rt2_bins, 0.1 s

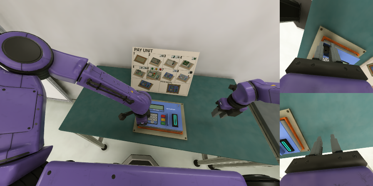R 379 -400 116, 0 0 -100, -10 -100 0, 30. L 340 11 67, 0 0 -100, 98 19 0, 23. Base. Camera 123 4 634, 59 3 -81, 5 -100 0

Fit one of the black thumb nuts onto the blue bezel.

0 128 128 128 128 128 128 175 129 127 128 127 128 86 255 128 128 128
